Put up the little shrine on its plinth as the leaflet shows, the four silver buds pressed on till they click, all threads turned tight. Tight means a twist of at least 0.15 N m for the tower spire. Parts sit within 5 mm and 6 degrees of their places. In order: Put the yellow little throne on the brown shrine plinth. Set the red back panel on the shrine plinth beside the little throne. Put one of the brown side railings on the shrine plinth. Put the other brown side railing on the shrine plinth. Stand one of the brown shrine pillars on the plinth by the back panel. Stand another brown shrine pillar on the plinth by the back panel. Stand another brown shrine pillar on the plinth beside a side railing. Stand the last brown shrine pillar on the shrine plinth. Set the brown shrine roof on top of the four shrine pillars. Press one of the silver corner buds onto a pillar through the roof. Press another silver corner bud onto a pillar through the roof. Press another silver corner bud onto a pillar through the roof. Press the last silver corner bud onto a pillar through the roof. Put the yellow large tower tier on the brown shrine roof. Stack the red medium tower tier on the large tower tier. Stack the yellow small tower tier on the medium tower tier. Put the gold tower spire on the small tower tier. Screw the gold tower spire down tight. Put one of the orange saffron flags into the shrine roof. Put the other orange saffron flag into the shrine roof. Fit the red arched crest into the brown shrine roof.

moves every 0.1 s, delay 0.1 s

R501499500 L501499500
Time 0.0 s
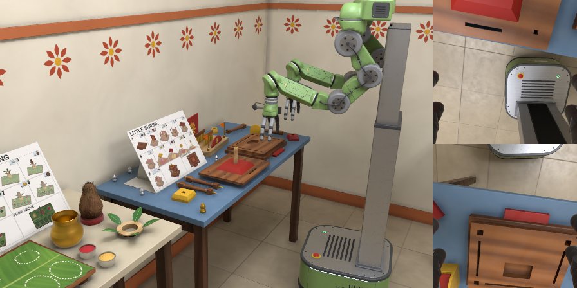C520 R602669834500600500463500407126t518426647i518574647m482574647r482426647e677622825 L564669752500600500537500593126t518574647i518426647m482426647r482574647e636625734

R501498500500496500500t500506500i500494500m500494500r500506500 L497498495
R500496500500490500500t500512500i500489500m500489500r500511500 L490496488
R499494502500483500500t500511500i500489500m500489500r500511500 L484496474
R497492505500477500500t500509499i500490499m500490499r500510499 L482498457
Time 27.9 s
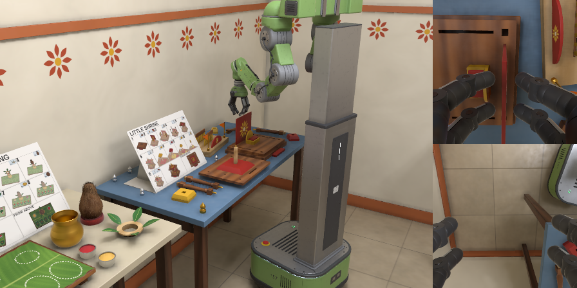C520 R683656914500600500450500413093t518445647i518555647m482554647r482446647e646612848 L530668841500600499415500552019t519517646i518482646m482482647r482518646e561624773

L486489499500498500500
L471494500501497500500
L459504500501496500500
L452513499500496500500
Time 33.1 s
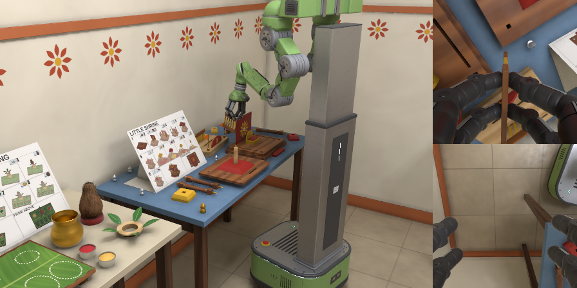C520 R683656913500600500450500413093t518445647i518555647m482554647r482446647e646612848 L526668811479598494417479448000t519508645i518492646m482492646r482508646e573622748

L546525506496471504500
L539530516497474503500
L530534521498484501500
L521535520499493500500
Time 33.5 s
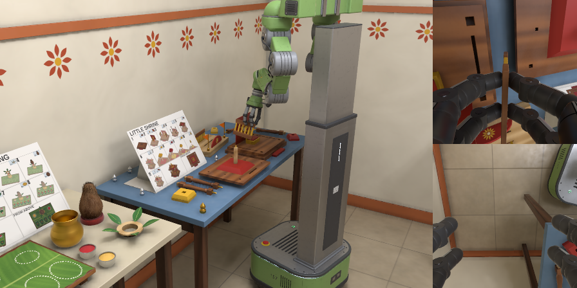C520 R683656913500600500450500413093t518445647i518555647m482554647r482446647e646612848 L546677813477595480448471420000t519508645i518492646m482492646r482508646e568619749

Re500499500 L512531512e499515513
L505524504
L501513500
hold
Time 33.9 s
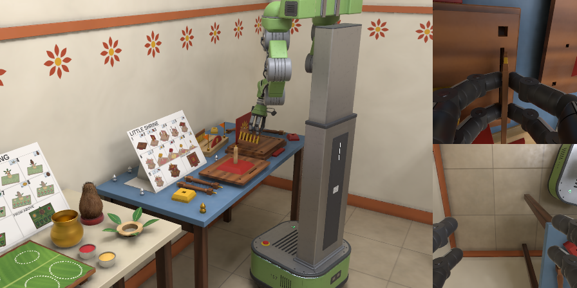C520 R683656914500600500450500413093t518445647i518555647m482554647r482446647e646612848 L552691819478595477453469417000t519508645i518492646m482492646r482508646e567624756

hold
hold
hold
L499500499501500500500
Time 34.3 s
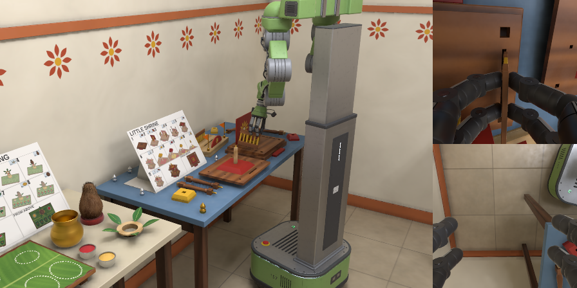C520 R683656913500600500450500413093t518445647i518555647m482554647r482446647e646612848 L552692819478595478453470417000t519508645i518492646m482492646r482508646e567624756

L499503499
L498506499502501499500
L497506498
L498504497
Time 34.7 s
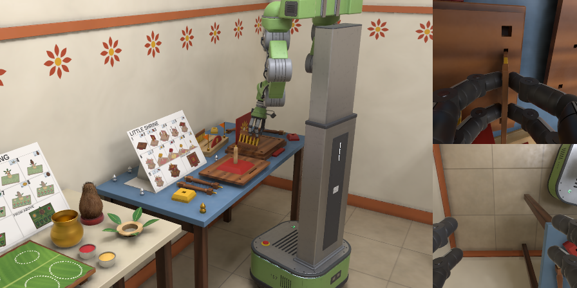C520 R683656913500600500450500413093t518445647i518555647m482554647r482446647e646612848 L551693819479596480452472417000t519508645i518492646m482492646r482508646e567625755

L498502497501500500500
L498501497
hold
L500501499
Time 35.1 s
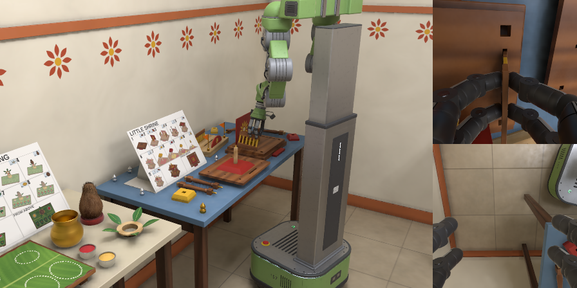C520 R683656913500600500450500413093t518445647i518555647m482554647r482446647e646612848 L551694818479596481452473417000t519508645i518492646m482492646r482508646e567625754

L500501499501500499500
L500500499504500497500
L499499496508501495500
L497500490511501494500
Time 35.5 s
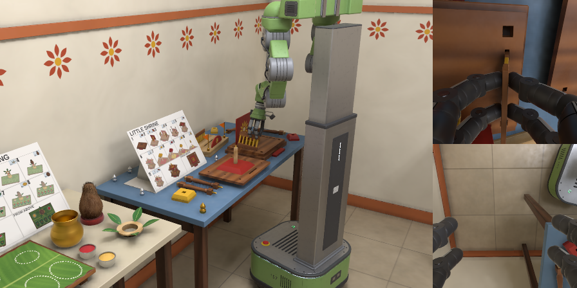C520 R683656914500600500450500413093t518445647i518555647m482554647r482446647e646612848 L551695818482597485451478416000t519508645i518492646m482492646r482508646e567625752

L496500487512500493500
L496500488511500492500
L495500492508500493500
L495501496504500494500
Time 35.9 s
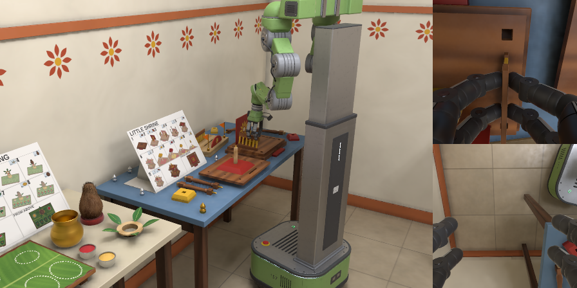C520 R683656913500600500450500413093t518445647i518555647m482554647r482446647e646612848 L549695814493600501449497414000t519508645i518492646m482492646r482508646e571625740

L495501499501500495500
L496502500499500496500
L497502501499500497500
L498501500499500499500
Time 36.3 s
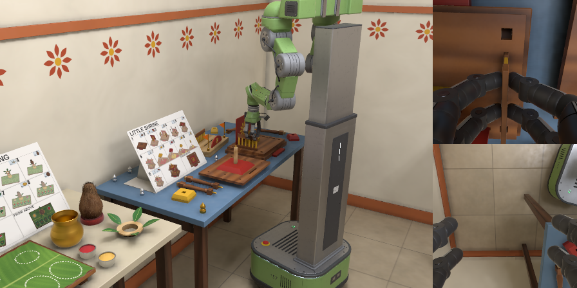C520 R683656913500600500450500413093t518445647i518555647m482554647r482446647e646612848 L548695814500600502449502414000t519508645i518492646m482492646r482508646e574625740

hold
hold
L500503499t500482490i500528483m500529483r500472484
L500506499t500494497i500510495m500511495r500489495
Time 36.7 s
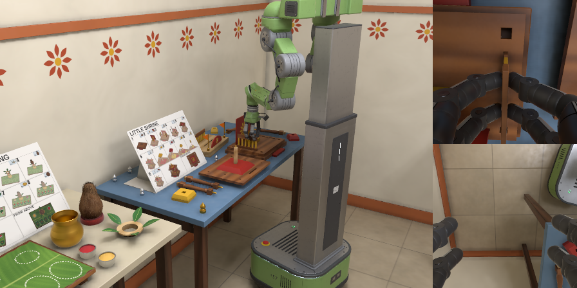C520 R683656913500600500450500413093t518445647i518555647m482554647r482446647e646612848 L547696814500600502449502414000t519508645i518492646m482492646r482508646e574625741

L500505499t500501500i500499500m500499500r500501500
Lt500501500i500499500m500499500
Lt500501500i500499500m500499500r500501500
L499499500t500502500i500499500m500499500r500501500
L499492500t500506500i500494500m500493500r500506500
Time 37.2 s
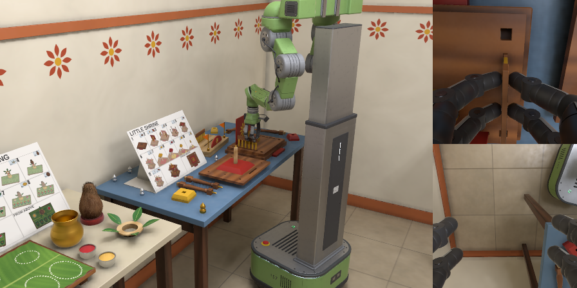C520 R683656913500600500450500413093t518445647i518555647m482554647r482446647e646612848 L548697814500600502449502414004t519510646i518490646m482490647r482510646e574625741

L500485499t500507500i500493500m500492499r500508500
L500480499t500505501m500494500r500506500
L500479499
L500487499
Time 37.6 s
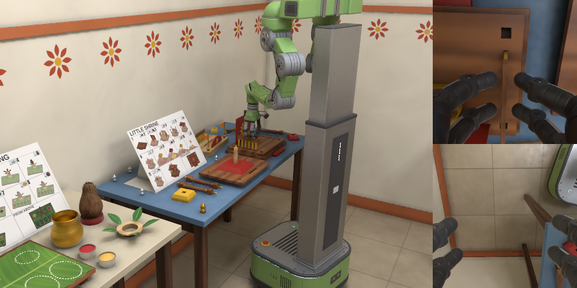C520 R683656913500600500450500413093t518445647i518555647m482554647r482446647e646612848 L547692814500600502449502414017t519517646i518484646m482483646r482517646e574624741

L500496499
hold
hold
hold
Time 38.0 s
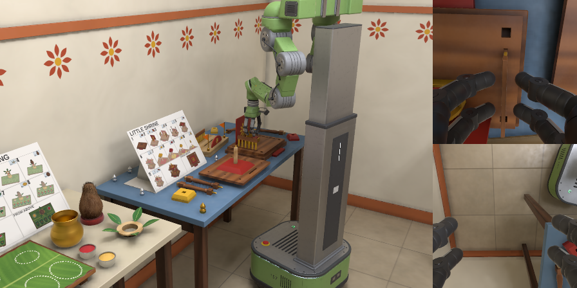C520 R683656913500600500450500413093t518445647i518555647m482554647r482446647e646612848 L547688814500600502449502414019t519517647i518483646m482482647r482517647e574623741

hold
L499500500
hold
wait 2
L497489500500505500500t500501500i500499500r500501500
